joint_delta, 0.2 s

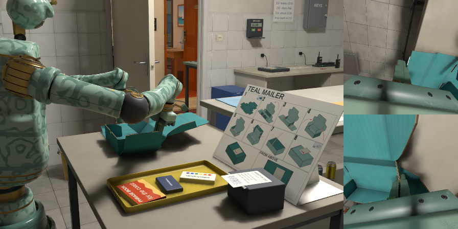R joints 81 28 -71 79 125 -117 77, 539 -136 60, -19 18 -96, 17 -96 -21, 2. L joints 66 43 -56 95 110 -126 83, 525 267 35, -1 2 -100, -7 -100 -2, 0. Torso joints 256. Base. Camera 13 -1315 478, 44 87 -25, 89 -45 0

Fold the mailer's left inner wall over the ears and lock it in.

R498499499499499500499498 L481491498493460517486500 B500500500
